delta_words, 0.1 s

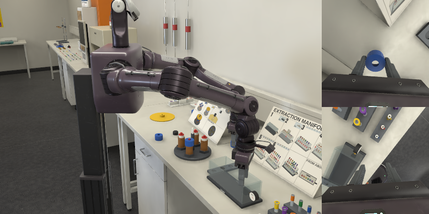R 292 640 1038, 0 100 0, -45 0 -89, 53. L 391 753 1592, 1 100 0, -54 1 -84, 47. Base. Camera 810, -1 32 95, 100 2 0

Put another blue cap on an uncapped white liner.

R right 0 tipaway 0 L left 15 up 17 near 17 ccw 19 close 9 B500500500
